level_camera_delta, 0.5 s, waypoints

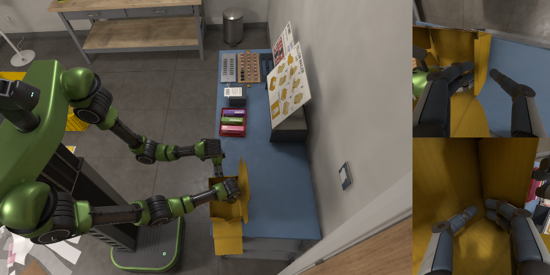R 13 1328 551, 0 74 67, 0 -67 74, 14, tips 0 -15 145, 12 15 146, -12 16 147. L -39 1258 599, 9 93 -36, 1 36 93, 28, tips 0 23 145, 12 -22 146, -12 -22 146. Base. Camera 2155, -7 83 55, 100 9 0

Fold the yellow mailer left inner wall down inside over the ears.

R499505500500500500525t500479504i500506502m500502500 L501508504492501510499t500501500i500500500m500501500 B500500500
